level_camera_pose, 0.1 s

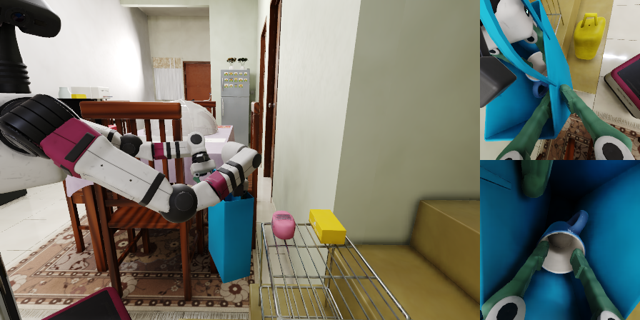R -21 364 671, -3 100 9, 93 0 38, 39. L -101 325 728, 32 80 -50, -89 8 -44, 2. Camera 663, 0 26 97, 100 -1 0
R495591418497600509593500538039 L475581432532580450411508456002

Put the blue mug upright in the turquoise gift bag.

R495595417498600506593500538055 L475581432532580450411509456000
